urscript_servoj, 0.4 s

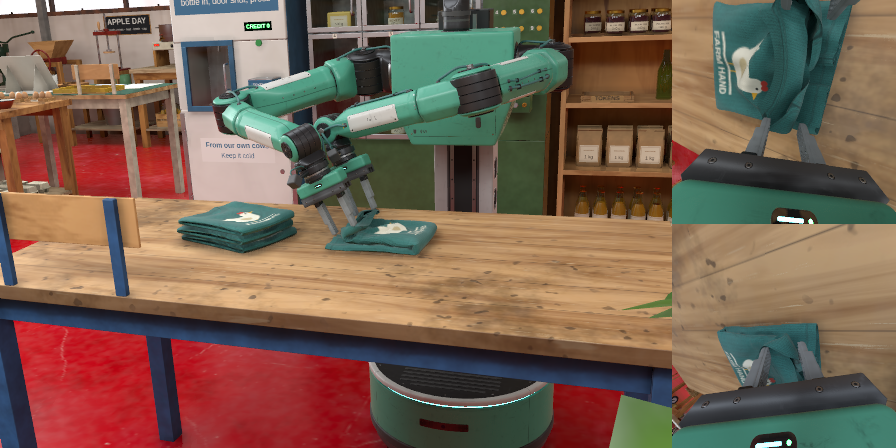R joints 74 49 -84 102 -85 67 48, 574 -173 57, -2 42 -91, 0 -91 -42, 40. L joints 89 -18 -105 83 89 -99 98, 425 -167 57, 10 39 -92, -1 -92 -39, 40. Torso joints 595. Base. Camera 2070 340 532, -90 -32 -29, -32 95 -5
servoj([1.2847, 0.8615, -1.4688, 1.7856, -1.4851, 1.1682, 0.8454]) # right
rq_move(162) # right
servoj([1.5482, -0.3097, -1.8293, 1.4410, 1.5471, -1.7304, 1.7188]) # left
rq_move(162) # left
set_torso([0.595])
set_base([0.000, 0.000, 0.0000])

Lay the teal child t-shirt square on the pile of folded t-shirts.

servoj([1.3045, 0.8703, -1.4768, 1.7886, -1.4975, 1.2071, 0.8534]) # right
servoj([1.5450, -0.3124, -1.8092, 1.4351, 1.5345, -1.7038, 1.7190]) # left
set_base([0.000, 0.000, 0.0003])
